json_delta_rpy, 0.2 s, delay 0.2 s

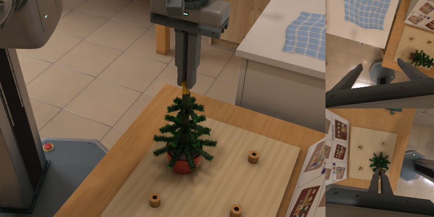R 486 -337 247, 0 0 -100, -92 40 0, 8. L 580 -35 331, 0 0 -100, 0 -100 0, 128. Base. Camera 482 -978 726, -5 75 -65, 100 6 0

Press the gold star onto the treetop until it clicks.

{"right": {"grip": 0.00}}
